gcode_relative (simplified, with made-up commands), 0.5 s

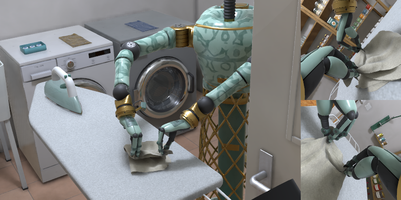R 562 -215 928, 22 1 -98, 75 64 18, 0, tips 12 35 104, 19 44 106, 4 34 103. L 529 -137 929, 39 -25 -88, -62 64 -46, 0, tips 12 -30 106, 18 -39 104, 3 -39 106. Camera 1613 223 1642, -85 -30 -42, -31 95 -6

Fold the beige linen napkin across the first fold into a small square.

T1 G91 G1 X6.3 Y2.1 Z-3.9 A0.1 B-0.5 C-0.4 S0.0
T2 G91 G1 X7.7 Y2.4 Z-3.2 A0.5 B-0.1 C-0.4 S0.0
